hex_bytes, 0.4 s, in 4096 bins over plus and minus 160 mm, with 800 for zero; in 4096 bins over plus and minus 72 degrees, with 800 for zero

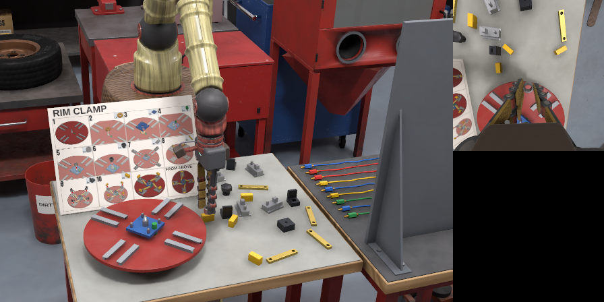R -4 914 1429, 2 100 0, 38 -1 -93, 23. Base. Camera 1041, 2 47 88, 100 -4 0

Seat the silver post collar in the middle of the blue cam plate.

2D97017338047F8849E5F800800800
